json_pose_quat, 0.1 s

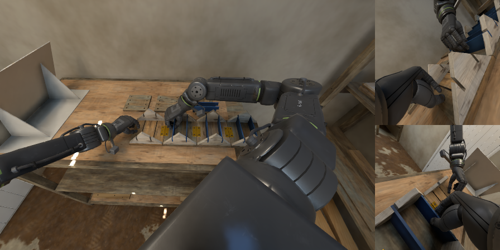R 420 -280 51, 2 2 -100, 54 84 2, 0, tips 13 33 104, 18 47 105, 4 44 105, -10 41 102, -24 42 91. L 534 -163 37, 10 -41 -91, -22 88 -42, 0, tips 13 -30 104, 13 -49 105, 5 -37 62, -8 -34 56, -18 -33 50. Base. Head -44 50. Camera 107 -55 527, 45 -44 -77, -70 -72 0
{"right": {"position": [0.420, -0.280, 0.051], "rotation": [0.006, 0.280, 0.960, 0.011], "gripper": 0.000, "thumb": [0.013, 0.033, 0.104], "index": [0.018, 0.047, 0.105], "middle": [0.004, 0.044, 0.105], "ring": [-0.010, 0.041, 0.102], "little": [-0.024, 0.042, 0.091]}, "left": {"position": [0.534, -0.163, 0.037], "rotation": [0.027, -0.119, 0.969, -0.216], "gripper": 0.000, "thumb": [0.013, -0.030, 0.104], "index": [0.013, -0.049, 0.105], "middle": [0.005, -0.037, 0.062], "ring": [-0.008, -0.034, 0.056], "little": [-0.018, -0.033, 0.050]}, "base": [0.000, 0.000, 0.000], "head": [-0.773, 0.880]}

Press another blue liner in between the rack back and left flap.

{"right": {"position": [0.421, -0.280, 0.046], "thumb": [0.020, 0.075, 0.071], "index": [0.016, 0.021, 0.089], "middle": [0.005, 0.030, 0.096], "ring": [-0.009, 0.034, 0.098]}, "left": {"position": [0.535, -0.162, 0.033], "rotation": [0.027, -0.119, 0.969, -0.214], "gripper": 0.012, "thumb": [0.010, -0.018, 0.106], "middle": [0.005, -0.036, 0.062]}}
